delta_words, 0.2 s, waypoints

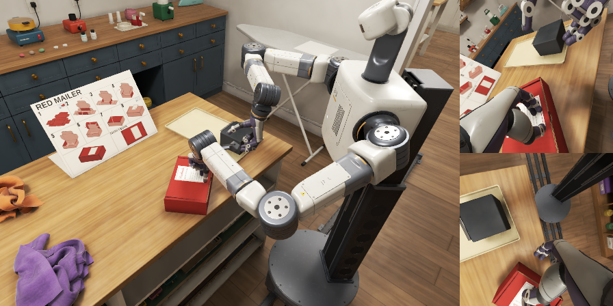R 65 690 923, -77 64 6, 64 77 -5, 70, tips 15 4 124, 24 89 125, 6 89 125, -10 40 66, -22 39 59. L -49 783 821, 2 99 -13, 18 -13 -98, 22, tips 15 -27 124, 23 -64 125, 6 -65 124, -10 -40 66, -21 -39 60. Base. Camera 1683, 3 63 77, 100 -5 0

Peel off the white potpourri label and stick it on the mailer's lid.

R left 2 down 1 near 1 tipaway 0t500500500i500499500m500499500r500500500l500500499 L down 6 near 2 tipaway 0 open 4t500501500i501495502m500497502r500500499l500500500 B500500500
